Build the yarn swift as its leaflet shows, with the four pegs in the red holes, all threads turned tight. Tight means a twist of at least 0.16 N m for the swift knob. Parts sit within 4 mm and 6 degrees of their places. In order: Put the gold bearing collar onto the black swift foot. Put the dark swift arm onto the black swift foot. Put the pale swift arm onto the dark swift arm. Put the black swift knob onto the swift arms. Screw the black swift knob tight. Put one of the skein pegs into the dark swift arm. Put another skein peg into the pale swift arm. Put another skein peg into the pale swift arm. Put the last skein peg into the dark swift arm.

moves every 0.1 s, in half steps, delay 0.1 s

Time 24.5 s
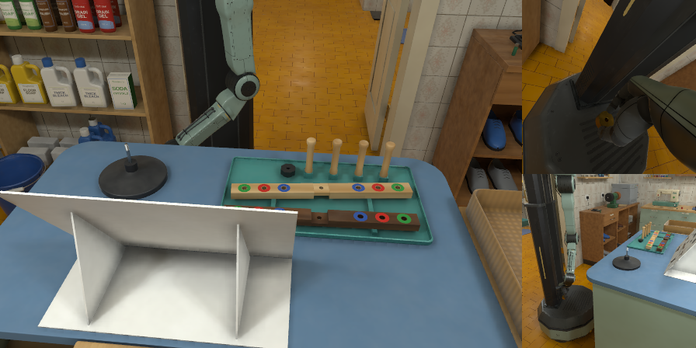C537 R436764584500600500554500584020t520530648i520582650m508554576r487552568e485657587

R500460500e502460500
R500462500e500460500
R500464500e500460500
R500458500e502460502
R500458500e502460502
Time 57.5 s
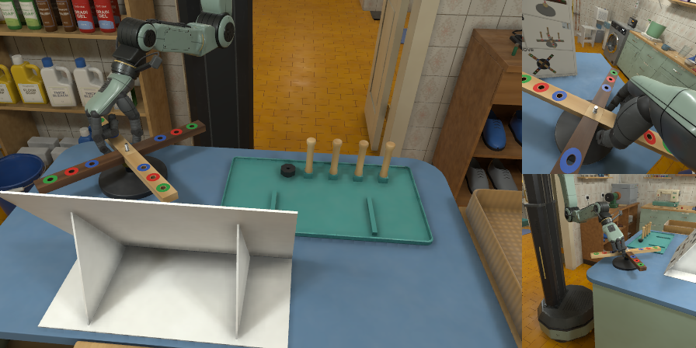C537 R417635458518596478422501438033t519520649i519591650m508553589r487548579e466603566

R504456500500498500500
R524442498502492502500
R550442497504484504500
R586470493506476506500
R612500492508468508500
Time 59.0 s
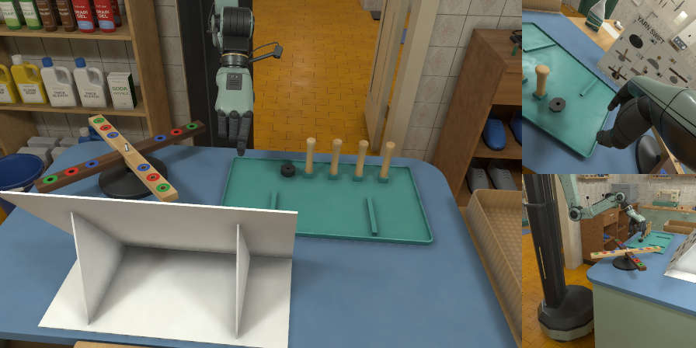C537 R496631454496600500505500400033t519520649i519591650m508552589r487549579e477603563

R614512496498466508500
R594522497498474506500
R560530499498482504500
R530534500500490500500
R510524502500496498500
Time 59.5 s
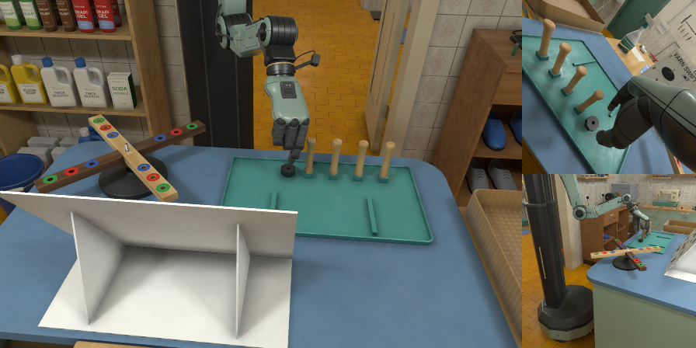C537 R517636453489599497526500403033t519520649i519591650m508552589r487549579e481602560

hold
hold
hold
R500516500
R500532500
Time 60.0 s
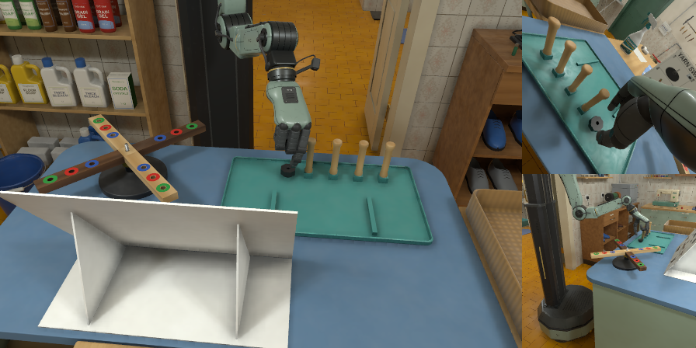C537 R518639454490599497527500404033t519520649i519591650m508552589r487549579e481602561

R500540500
R500540500
R500534500
R500522500
R500510500
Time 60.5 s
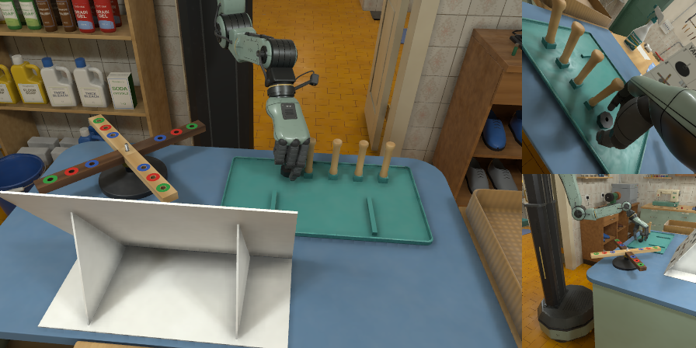C537 R518648454490599498526500404033t519520649i519591650m508552589r487549579e481602562

hold
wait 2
Rt500504500i500496500
Rt500507500i500493500
Rt500510500i501490500
Rt500510500i500495500
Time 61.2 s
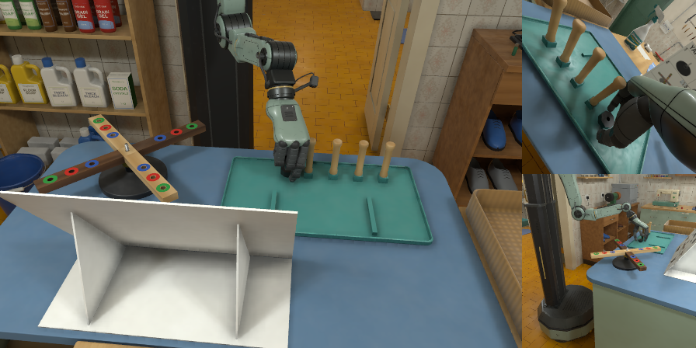C537 R518649454490599497526500404025t519525649i519587650m508552589r487549579e480602563

Rt500503500i501495500
Ri500496499
Rt501506498i502489498m500500497r500500498
Rt501515496i502484496m500500496r500500496
Rt501517496i502484496m500500496
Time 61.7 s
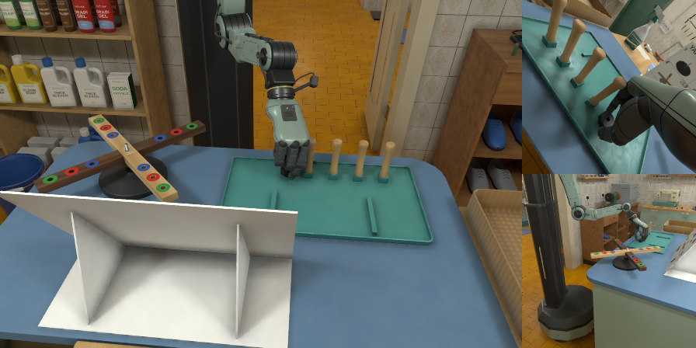C537 R518649454490599497526500404018t520529649i521581650m508552588r487549578e480602563

Rt501518496i502483496m500500496r500500496
R500498500m500500496r500500497
R500486500m500500496r500500497
R496472500i503483495m500500496r500501497
R480462500500496500500
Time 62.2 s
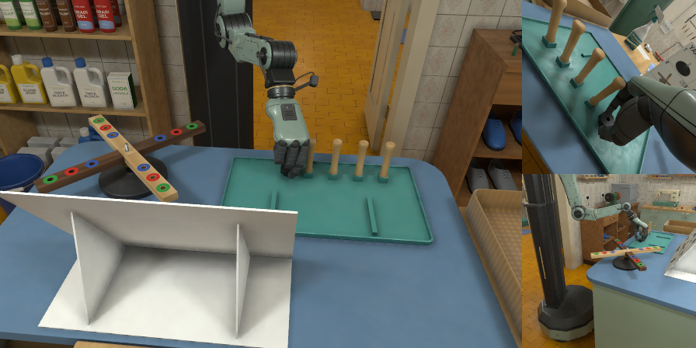C537 R518648454490599497526500404017t519530648i520581650m508553582r487549573e480602563

R456454499500492500500m500500497r500501497
R424456497500488500500
R400462497500484500500m500501497r500501497
R388468496502480500500
R384470496502478500500
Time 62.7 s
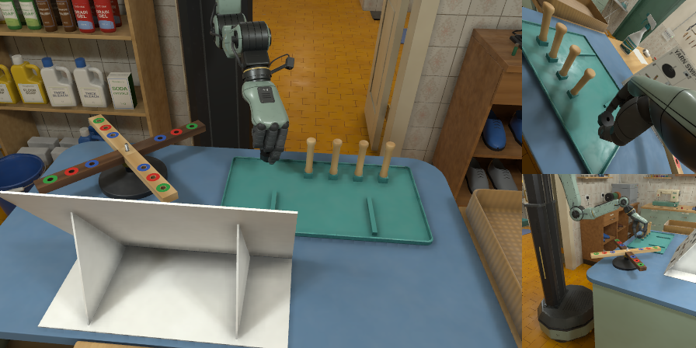C537 R502636453490599496535499406017t519530648i521580650m508553577r487550569e477603563

R380472494500478502500
R380474496500476502500
R382474496502476500500
R382472494502476500500
R382470494502476502500
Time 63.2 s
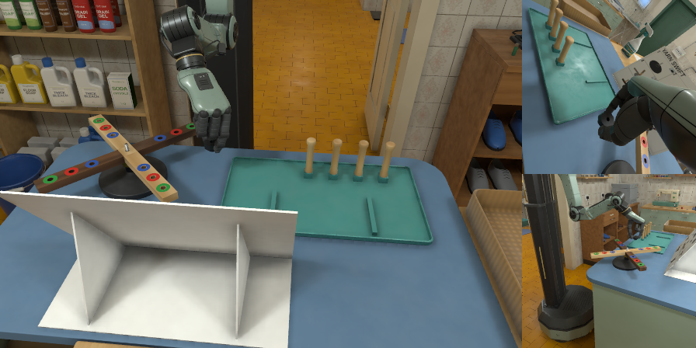C537 R466628452492599493558499418018t519530648i521580650m508554576r487551568e466601555

R382466496502478502500
R384462496502478502500
R386462496502480502500
R396470495502484500500
R412482495502488500500
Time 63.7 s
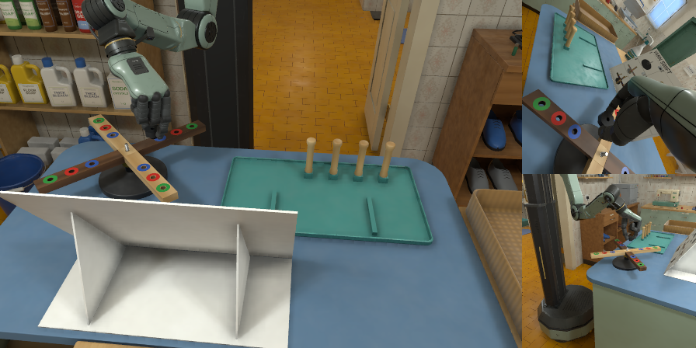C537 R437619452493599492573500431018t519530648i521580650m508554576r487551568e453595543

R444506497502492502500t503518496r500501500
R476524500
R496518500500500502500
R500506500
hold
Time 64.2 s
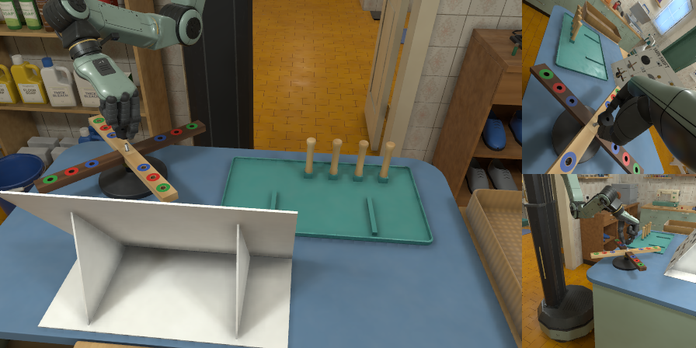C537 R423620451493599492577500436018t521530649i521580650m508554576r487552568e445591539

hold
R500512500
R498522500
R498522500
R500514498
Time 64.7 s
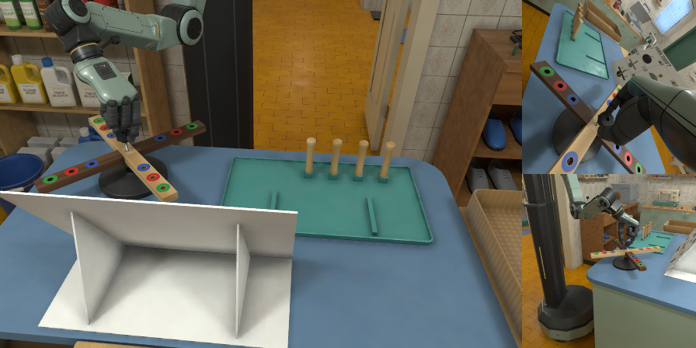C537 R423623451493599492577500436018t521530649i521580650m508554576r487552568e445591539

R500512500
R500514500t500518496
R500514500
R500512500
hold
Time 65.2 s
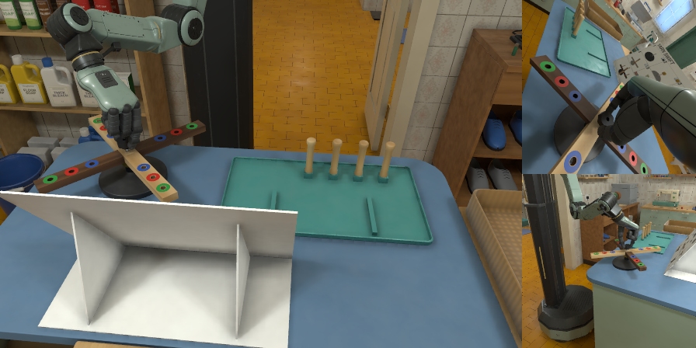C537 R423627451493599492577500436018t520530649i521580650m508554576r487552568e446591540

R500502500
hold
hold
R500502500498516500500
R500502498498536502500
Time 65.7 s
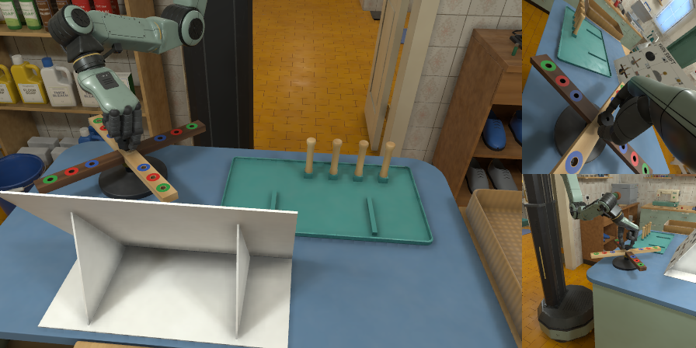C537 R423628451493599492576500435018t521530649i521580650m508554576r487552568e446592540

R500502498498556502500
R498502498498570502500
R498502498500576498500
R496502498500574494500
R494502498500570494500
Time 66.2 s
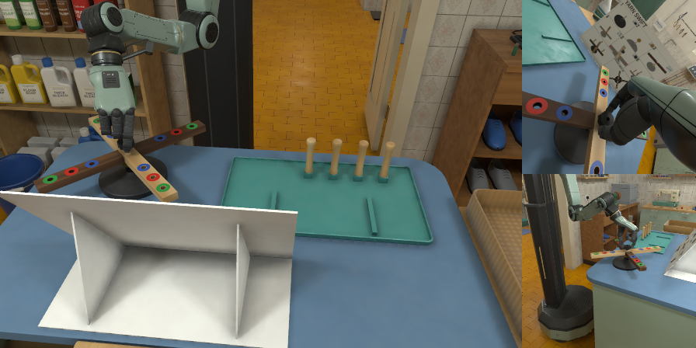C537 R423628451490599497526500403018t520530649i521581650m508554576r487552568e455598550

R494502500500570492500
R494502500498570488500
R492502502496568486500
R492502504492566482500
R492502506486566478500
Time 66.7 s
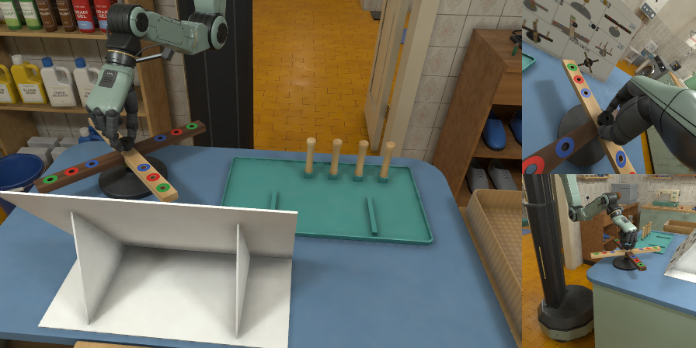C537 R422628451504600498456500410018t520530649i521580650m508554576r487552568e462600555

R492502508482564476500
R494502508480562480500
R496504508480562484500
R498504508480560486500
R500502508482558490500
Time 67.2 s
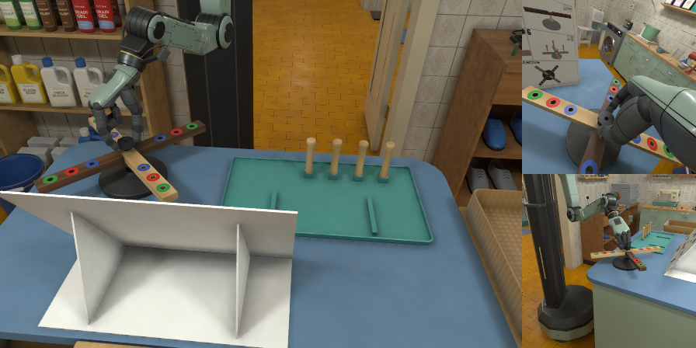C537 R422628452515596476416499446018t520530649i521580650m508554576r487552568e465602561

R502502508484558494500
R502504508484558496500
R504502506486558498500
R504502504490562500500
R506502502492564500500
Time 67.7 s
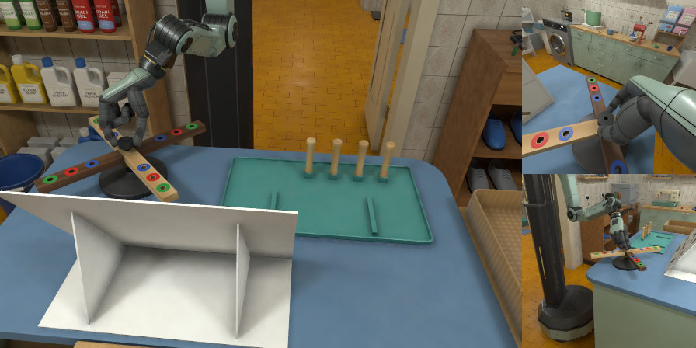C537 R422628452500590456400500500018t521530649i521580650m508554576r487552568e469603563

R506502502494566500500
R508502500498574500500
R508502498502580500500t501518495i501485496
R506500498502556500500
hold
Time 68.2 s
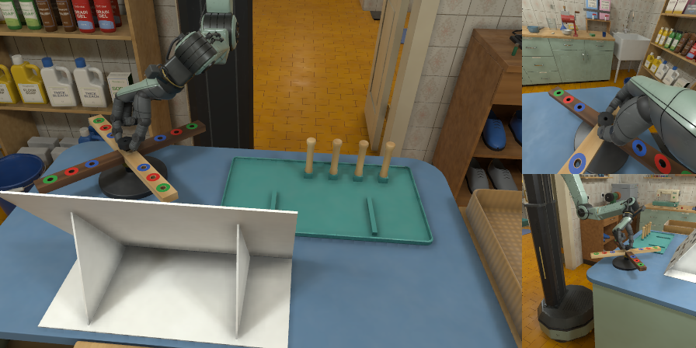C537 R423628452469588463424500565018t520529649i520579650m508554576r487552568e471596541

hold
R498500502t502516496i502487497
R498500500502498498500t501507499i501495499
R498500500502490498500t500501500i500501500
R498500500500474500500t499500500i500501500
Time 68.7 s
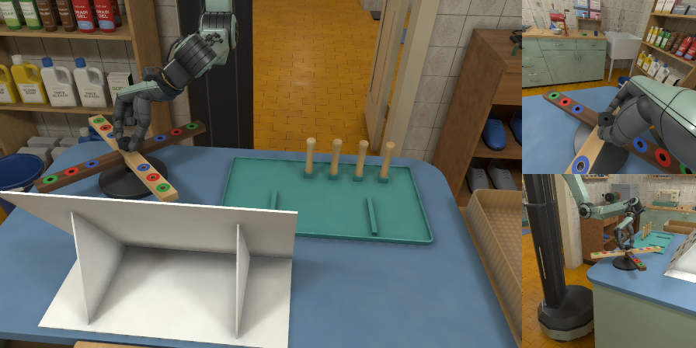C537 R423628452470588464422500563020t520528649i520580650m508554576r487552568e471596541

R494500502500450500500i500501500
R492500502500428498500t500499500i500501500
R492498502502426498500t500498500i500502500
R494498502504432500500t500496500i499506500m500499503r500499502
R494498498506436500500m500499507r500498506
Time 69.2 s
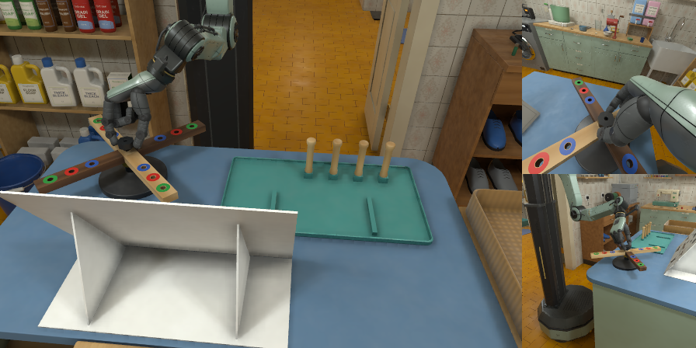C537 R422628452493590456401500515023t520526649i520583650m508554576r487552568e470601557

R494498496508438502500t500498500m500498509r500499506
R496498494512442504500m500500507r500499507
R498498494516442504500m500500506r500499506
R496496494516442506500m500500503r500499505
R498496494518442510500m500500503
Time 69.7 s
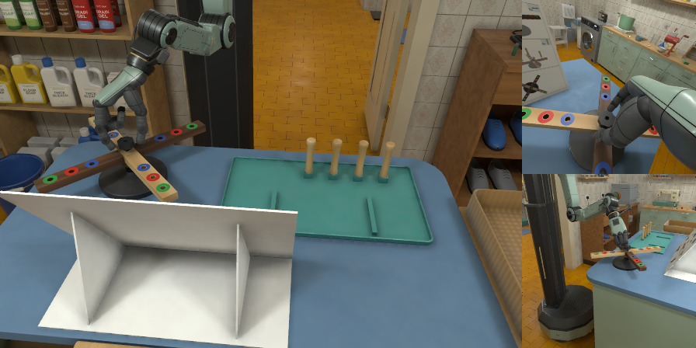C537 R422628452513595471409500458028t520523649i519588650m508552587r487549578e467602563

R500498494518440514500
R502498494518440516500
R504498494518438522500
R504498494516434526500
R506500496516434528500
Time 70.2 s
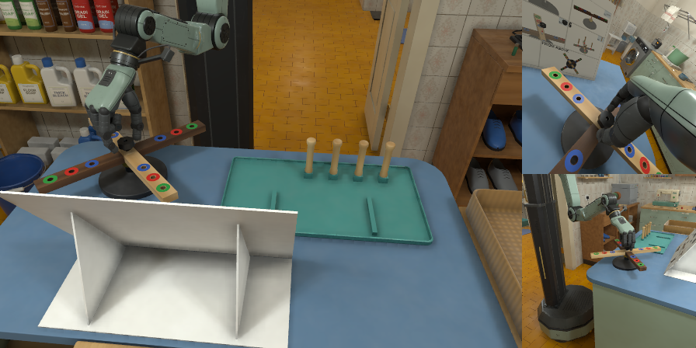C537 R422628451506600495448499414028t520523649i519588650m508552589r487549579e463601557

R506498498512434530500
R508500500506434530500
R506502502502434530500
R506502504500434528500
R506502506496436524500
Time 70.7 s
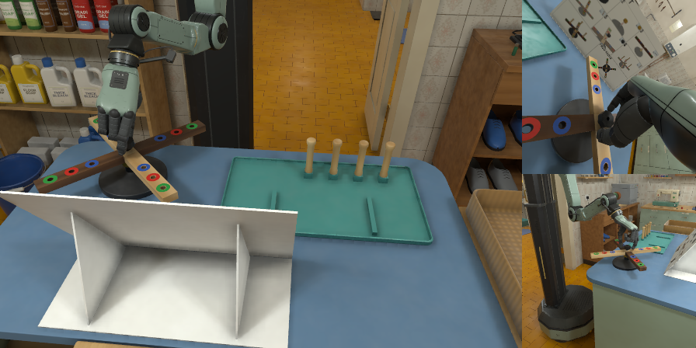C537 R423628451478597497510500401028t520523649i519588650m508552589r487549579e462600555

R504502506494438522500
R500500506492438518500
R498500506490438514500
R498502506490438512500
R498502506492434508500
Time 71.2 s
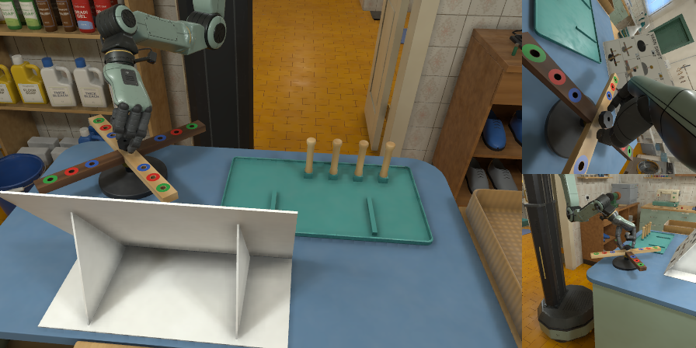C537 R423628452469591472566500424028t520523649i519588650m508552589r487549579e460601558

R494502506494428504500
R492502504496424502500
R490500502500420502500
R490500502502422500500
R494498500502450498500
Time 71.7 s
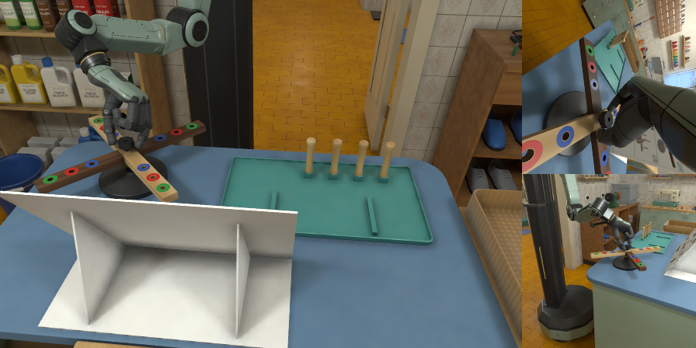C537 R423628452497588452600500494028t520523649i519588650m508552589r487549579e445593544

R498498500502482498500
hold
hold
Rt499502500i500498500
Rt500506500i501495500
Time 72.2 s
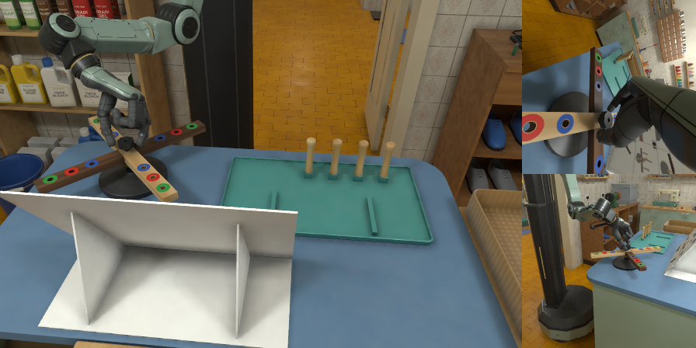C537 R423628452501588452600500502027t520524649i519588650m508552589r487549579e443591541

Rt500509500i501492500
R502500500502502502500t500505500i500495500
R502500500502512502500t500504500i499500500
R504500500500526500500t500504499i500496499
R506500500500550500500t501510497i502488497m500500497r500500497
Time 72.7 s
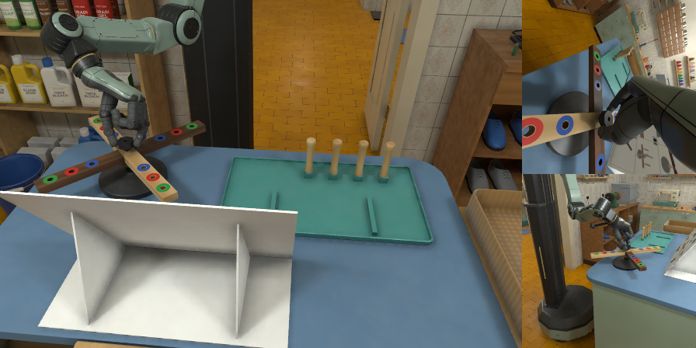C537 R423628452497589454600500495019t520530649i520584650m508552589r487549579e443592542

R508500498500574500500t502516496i503482496m500500496
R508500498502580498500t502517496i503482496r500500496
R506498498504574496500t502517496m500500496r500500497
R504498496506570496500m500500496r500500497
R502498494506568492500m500500496r500500497
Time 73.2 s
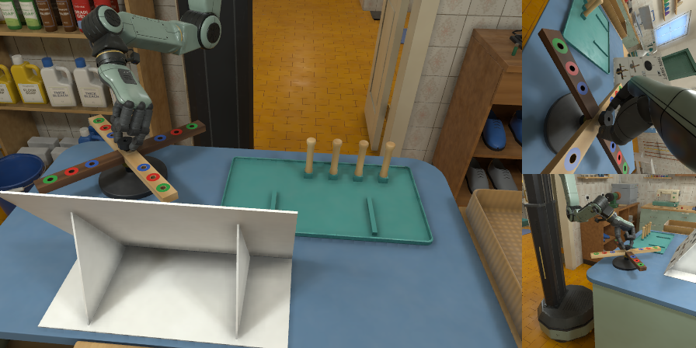C537 R423628452470591471571500429016t519531649i521581650m509552583r487549574e458600556

R500498494508566488500m500500496r500501497
R500498494508564484500
R498498494506562480500m500500496r500501497
R496498496506564478500
R494498496504566474500m500501498r500501497
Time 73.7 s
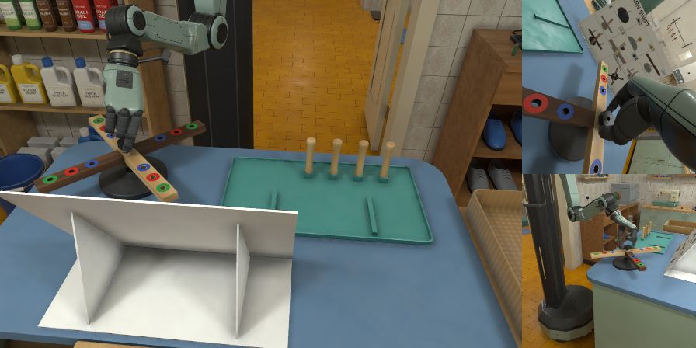C537 R423628451475597493522499403016t519531649i521581650m509552578r487550570e461601557

R494498498500566472500
R492498500496566470500t503517495m500502499r500501498
R492500500492566470500
R494500502488566472500
R494500506484566474500
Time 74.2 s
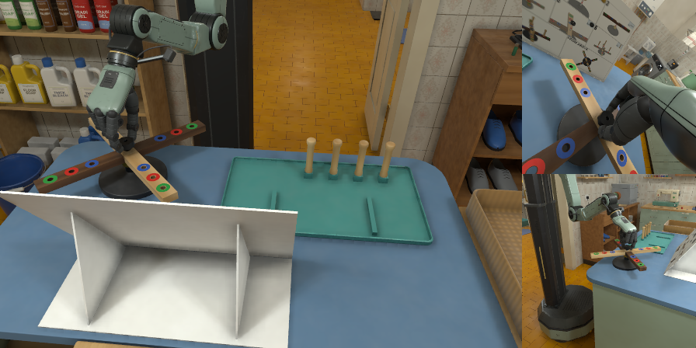C537 R422628451504600497453499412018t520531648i521581650m509554576r487551567e462600556

R496500506482564476500
R498500506482562480500
R498500506480560484500
R500500506480560486500
R502500506482558490500
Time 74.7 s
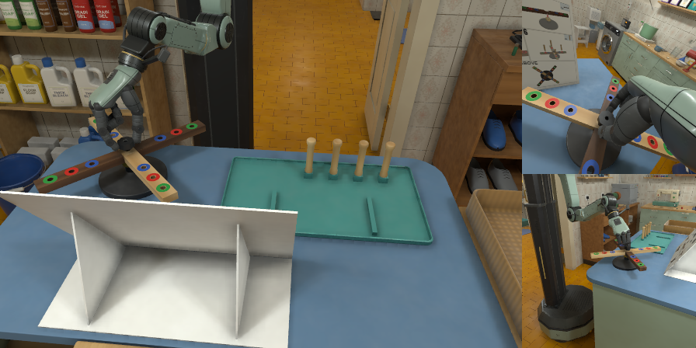C537 R422628452515596475414500448018t520531648i521581650m509554576r487551567e466602561

R502502504484558494500
R504502504484558496500
R504500504486558498500
R506500502490562500500
R506500500492564502500
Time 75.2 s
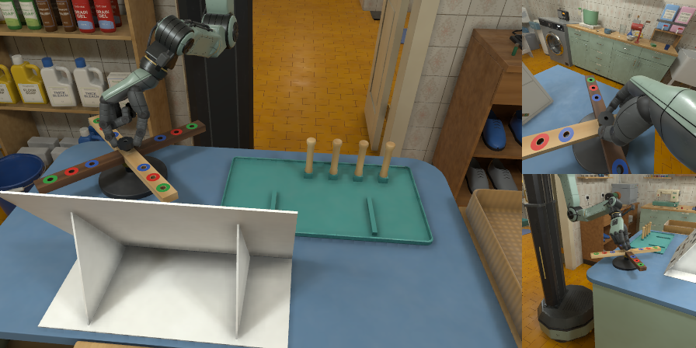C537 R422628452499590456400500502018t520530648i521580650m509554576r487551567e469603563

R506500498496566500500
R506500498498574500500
R506500496500578500500t504519496
R504500496502554500500
hold
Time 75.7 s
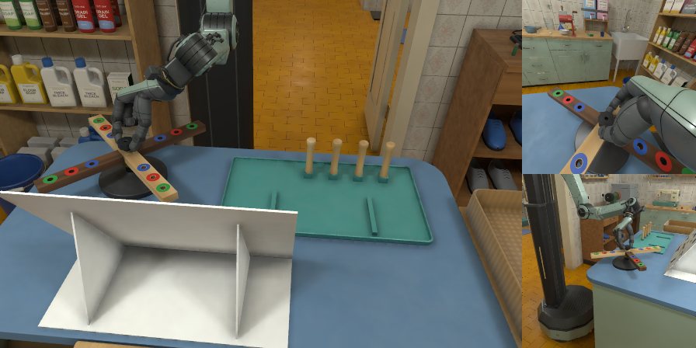C537 R423629452469588463423500564018t519530648i521580650m509554576r487551567e471597543

R498498502502504498500
hold
Rt503516496i501487496
R498500500t501507499i500495499
R498500500500498498500t499500500i500501500
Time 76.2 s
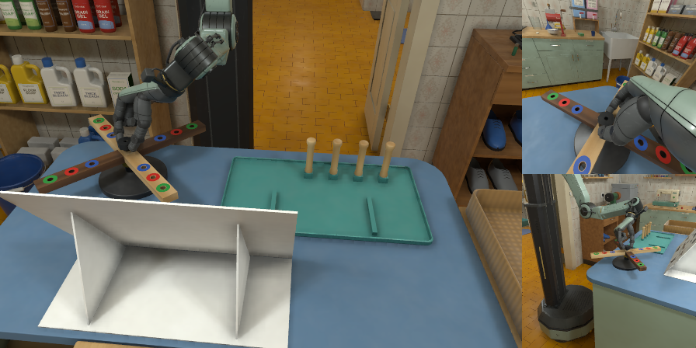C537 R423628452468588465426499567018t520530649i520580650m509554576r487551567e471595539

R498500502500490498500t500499500
R496500502500478500500i500501500
R494502502500456500500t501500500
R494502504500432500500t500499500i500502500
R492500506502424500500t500495500i500506500m500499503r500499502
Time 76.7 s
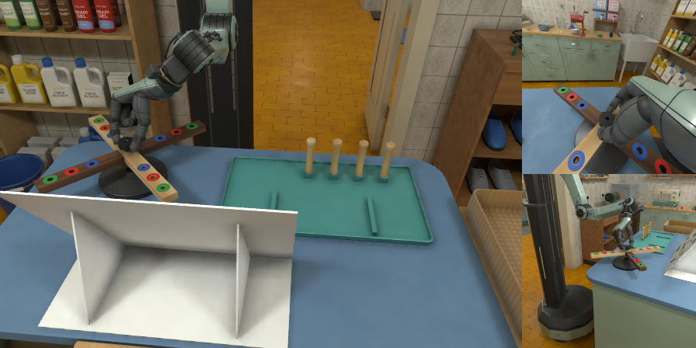C537 R423629452479589459411500546022t520527649i520583650m509554576r487551567e471598546

R492498504506430500500m500498508r500498506
R494498498506436500500m500498509r500499506
R496500496508438500500t499500500m499499508r500499507
R496498496512440502500t500501500m499500506r500499506
R496498496516442504500r500499505
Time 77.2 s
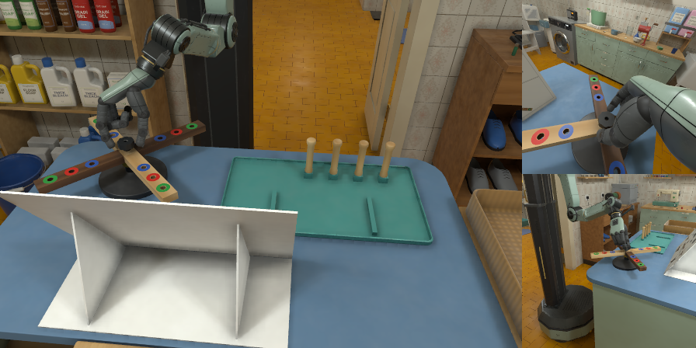C537 R422629452508592463402499478028t519524649i520588650m508552587r487549576e468603563

R496498496516442506500i499500500r500499503
R498498494518440508500r500500502
R500498494518440512500
R502498494520440516500m500501501
R504498494520438520500
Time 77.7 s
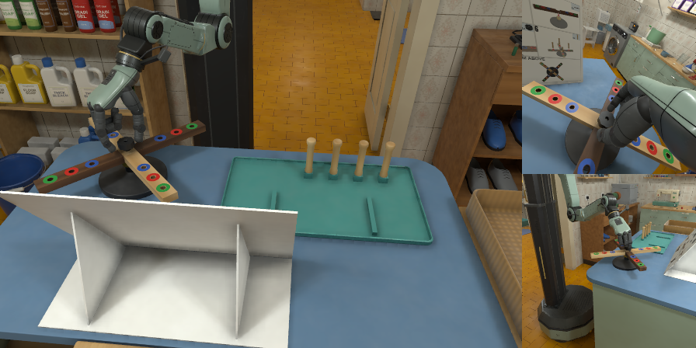C537 R422628452513598484426499433027t520524649i519589650m508552589r487549580e465602560

R504498494516436524500
R504500496514436526500
R506498498512436528500
R508500500508434530500
R508502502504432530500
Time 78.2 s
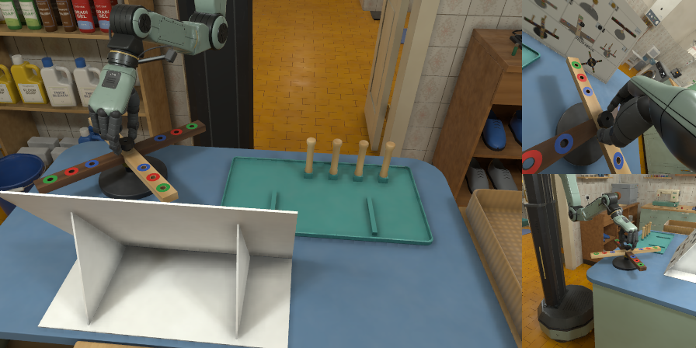C537 R423628451492600501480499402028t520524649i519589650m508553589r487549580e462600555

R506502504500434528500
R504500504496438526500
R504502506494438524500
R502502506494438520500
R500502506492438516500
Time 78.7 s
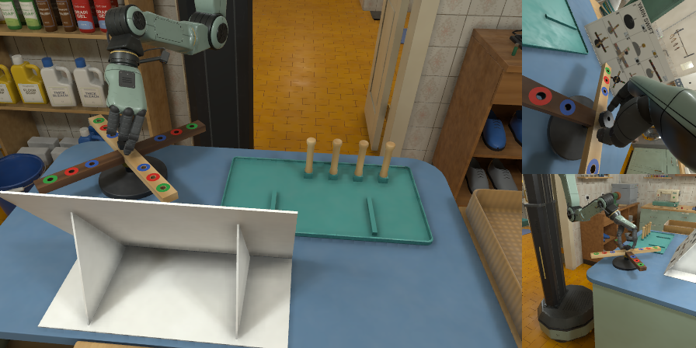C537 R423628452469594486541500409028t520524649i519589650m508553589r487549580e461601558

R498502506490436514500
R498502506492434510500
R496500506494432506500
R494500504496430502500
R492500502498424500500
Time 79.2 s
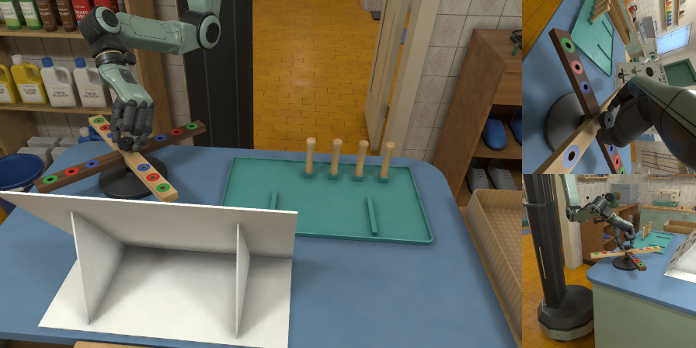C537 R423628452477588459588500452028t520524649i519589650m508553589r487549580e456599555

R490500502500418500500
R490500502502434500500
R496498500504470498500
hold
R502498502502500500500
